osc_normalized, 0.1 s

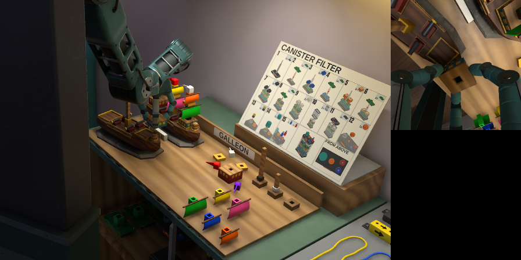R 526 59 941, 0 -1 -100, -7 -100 1, 48, tips 0 -32 152, 28 16 152, -28 16 152. Base. Camera -795 -590 1705, 82 32 -48, 39 -92 6

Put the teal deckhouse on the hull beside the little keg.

[0.004, 0.058, -0.046, -0.004, -0.003, 0.118, 0.54, 0.000, 0.000, 0.000, 0.000, 0.000, 0.000, 0.000, 0.000, 0.000, 0.000, 0.000, 0.000]
